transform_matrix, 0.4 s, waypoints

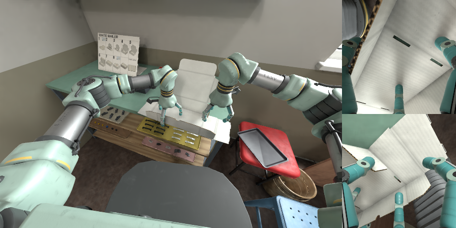R 508 -156 83, 1 0 -100, -100 -5 -1, 90, tips 0 -54 147, 46 27 146, -45 26 146. L 546 79 16, 1 0 -100, 70 71 0, 130, tips 0 73 147, 62 -36 147, -64 -36 147. Base. Head 7 46. Camera 103 9 492, 69 8 -72, 12 -99 0
right matrix: 0.054 -0.999 0.006 0.508 -0.999 -0.054 -0.002 -0.156 0.003 -0.006 -1.000 0.083; gripper: 0.090; thumb: 0.000 -0.054 0.147; index: 0.046 0.027 0.146; middle: -0.045 0.026 0.146
left matrix: -0.709 0.705 0.010 0.546 0.705 0.709 -0.005 0.079 -0.010 0.003 -1.000 0.016; gripper: 0.130; thumb: 0.000 0.073 0.147; index: 0.062 -0.036 0.147; middle: -0.064 -0.036 0.147
base: 0.000 0.000 0.000
head: 0.116 0.805

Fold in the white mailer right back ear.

right matrix: -0.155 -0.988 0.004 0.467 -0.988 0.155 -0.004 -0.153 0.003 -0.005 -1.000 0.098; thumb: 0.000 -0.053 0.147; index: 0.046 0.026 0.146; middle: -0.046 0.026 0.146
left matrix: -0.712 0.703 0.001 0.546 0.703 0.712 0.001 0.080 0.000 0.002 -1.000 0.007; gripper: 0.127; thumb: 0.000 0.071 0.147; index: 0.060 -0.035 0.148; middle: -0.066 -0.035 0.147
